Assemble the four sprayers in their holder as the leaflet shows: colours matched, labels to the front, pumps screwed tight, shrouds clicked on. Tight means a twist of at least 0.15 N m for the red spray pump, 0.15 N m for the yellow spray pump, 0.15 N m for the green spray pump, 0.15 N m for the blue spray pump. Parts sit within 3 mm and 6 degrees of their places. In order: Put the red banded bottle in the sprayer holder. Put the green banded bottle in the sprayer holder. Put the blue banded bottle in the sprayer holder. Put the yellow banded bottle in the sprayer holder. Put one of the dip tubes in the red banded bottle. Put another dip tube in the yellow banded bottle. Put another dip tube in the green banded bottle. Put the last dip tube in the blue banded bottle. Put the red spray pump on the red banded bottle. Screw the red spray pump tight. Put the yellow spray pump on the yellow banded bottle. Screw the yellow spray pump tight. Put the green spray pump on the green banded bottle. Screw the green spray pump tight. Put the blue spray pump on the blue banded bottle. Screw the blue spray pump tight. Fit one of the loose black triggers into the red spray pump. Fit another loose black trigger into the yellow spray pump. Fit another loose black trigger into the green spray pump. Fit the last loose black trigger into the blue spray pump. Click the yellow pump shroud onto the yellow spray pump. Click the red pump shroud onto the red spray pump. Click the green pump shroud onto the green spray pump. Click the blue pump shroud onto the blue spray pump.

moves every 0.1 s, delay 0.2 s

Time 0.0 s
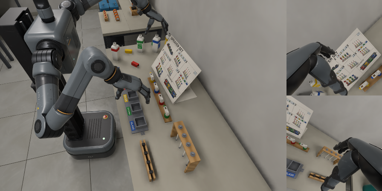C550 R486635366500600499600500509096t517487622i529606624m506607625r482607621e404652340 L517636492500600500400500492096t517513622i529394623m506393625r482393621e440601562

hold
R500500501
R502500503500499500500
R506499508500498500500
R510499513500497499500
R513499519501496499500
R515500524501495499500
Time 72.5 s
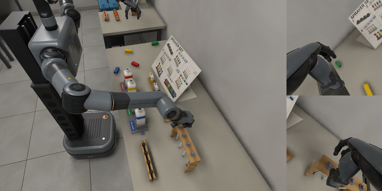C550 R546694366499600500597501525024t517519607i526574609m506544575r487540567e439619349 L478658586500600500400500493068t517496624i527411625m506411625r487459566e364600578

R500506499
R501510498
R501513499t500503500i500495500
R500514500i500495500
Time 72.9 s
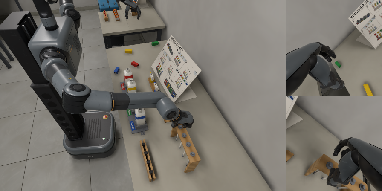C550 R546695366499600500597501525019t517521607i526571609m506544575r487540567e439619349 L478658586500600500400500493068t517496624i527411625m506411625r487459566e364600578

R500512500
R500507500t500502500i500495500
R500502500t500503500i500495500
Rt500503500
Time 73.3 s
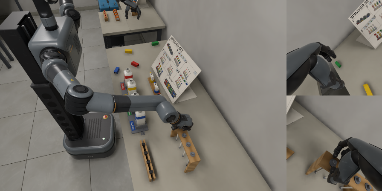C550 R546701366499600500597501525014t517524607i526565609m506544575r487540567e440622350 L478658586500600500400500493068t517496624i527411625m506411625r487459566e364600578

Rt500504500i500495500
Rt500504500i500501500
Rt500502500i500501500
Rt500501499i500498499r500500499
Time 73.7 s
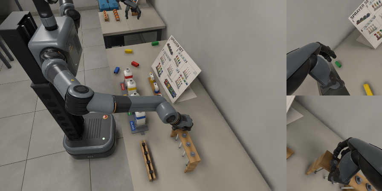C550 R546701366499600500597501525008t517528608i525561609m506544575r487540567e440622350 L478658586500600500400500493068t517496624i527411625m506411625r487459566e364600578

Rt500502499i499494498m500500497r500500497
Rt500504498i499492497
Rt501505498m500500497r500500497
Rt501506498m500500497r500500497
R500497499m500500497r500500497
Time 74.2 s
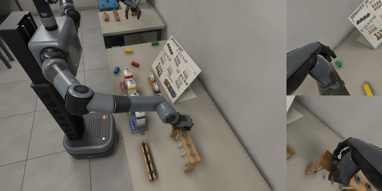C550 R546701366499600500597501525008t517528608i525561609m506544573r487540565e440622350 L478658586500600500400500493068t517496624i527411625m506411625r487459566e364600578

R500490500m500500497r500500497
R499479500m500500497r500500497
R499468500
R500459500m500500497r500501497
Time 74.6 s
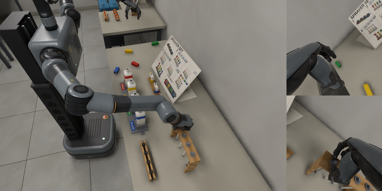C550 R546699366499600500597501525008t517528608i525561609m506544569r487540561e440622350 L478658586500600500400500493068t517496624i527411625m506411625r487459566e364600578

R500451501
R500447501m500500497
R500445500r500501499e495482501
R499446501e496483502
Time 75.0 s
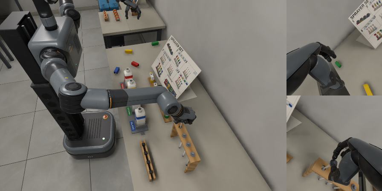C550 R546682366499600500597501525008t517528608i525561609m506544566r487541558e436616348 L478658586500600500400500493068t517496624i527411625m506411625r487459566e364600578

R498446502500499500500m500501499r500501499e498484503
R494450510500497500500
R487456521500494500500
R480465530500491501500
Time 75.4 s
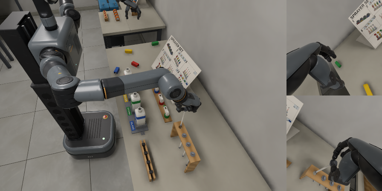C550 R546658366499600500597501525008t517528608i525561609m506544564r487542557e434609349 L478658586500600500400500493068t517496624i527411625m506411625r487459566e364600578

R475475537500489501500
R472483542500488500500
R470490544500487500500
R470495545500487501500
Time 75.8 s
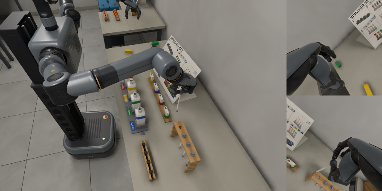C550 R538642379499600500593501537008t517528608i525561609m506545564r486542556e430604347 L478658586500600500400500493068t517496624i527411625m506411625r487459566e364600578

R470497546501487501500
R470499546501486501500e495496499
R470499545500486501500e497494501
R471499545500487500500
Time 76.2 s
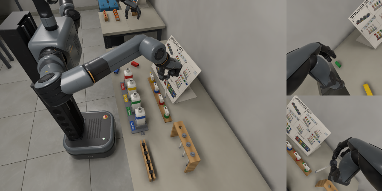C550 R524639399500600499584501555008t517528608i525561609m506545564r486542556e426603346 L478658586500600500400500493068t517496624i527411625m506411625r487459566e364600578

R470499545501487500500
R470499545501487501500
R470499545501487501500
R471498545500487501500
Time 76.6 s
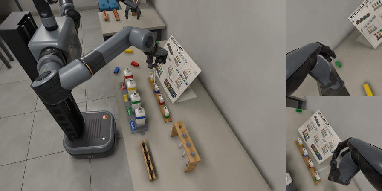C550 R511638419500600499571501571008t517528608i525561609m506545564r486542556e425601346 L478658586500600500400500493068t517496624i527411625m506411625r487459566e364600578

R471498545500487501500e512493509
R470498545501487500500e512492511
R470499544501487500500
R470500544500487500500
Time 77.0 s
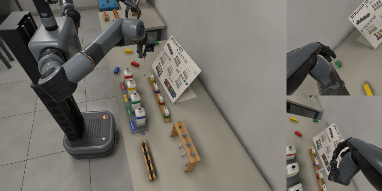C550 R498637439499600499555501583008t517528608i525561609m506545564r486542556e430599349 L478658586500600500400500493068t517496624i527411625m506411625r487459566e364600578

R470503544500487500500
R471508544501487500500
R472514543501487501500e521497521
R475523538500489501500
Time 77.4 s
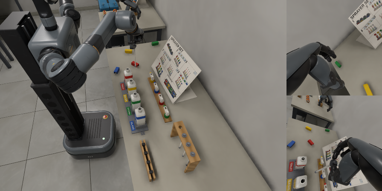C550 R484638458500600499537501593008t517528608i525561609m506545564r486542556e438597356 L478658586500600500400500493068t517496624i527411625m506411625r487459566e364600578

R481533529500492500500
R487536518501494500500
R494532508
R498522501
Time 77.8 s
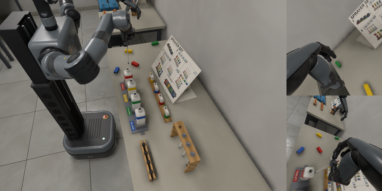C550 R473648475499600498521502598008t517528608i525561609m506545564r486542556e447598365 L478658586500600500400500493068t517496624i527411625m506411625r487459566e364600578

R500509499
hold
hold
hold
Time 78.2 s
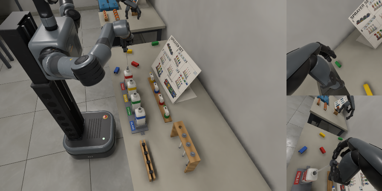C550 R472657477499600499519501598008t517528608i525561609m506545564r486542556e450601366 L478658586500600500400500493068t517496624i527411625m506411625r487459566e364600578

R500500501499500500500
R500500501498500499500
hold
R499502501499500500500
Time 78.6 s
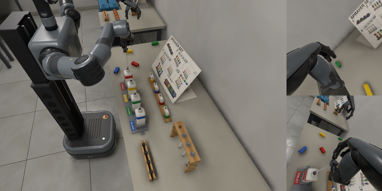C550 R472657477499600499519501598008t517528608i525561609m506545564r486542556e450601367 L478658586500600500400500493068t517496624i527411625m506411625r487459566e364600578

R499505500e500497502
R500507499
R500511499
R500520500
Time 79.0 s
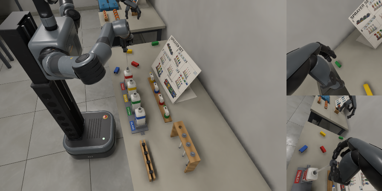C550 R471659478499600497519503598008t517528608i525561609m506545564r486542556e450600368 L478658586500600500400500493068t517496624i527411625m506411625r487459566e364600578

R500528500
R500534500
R500537500
R500538499t502507497
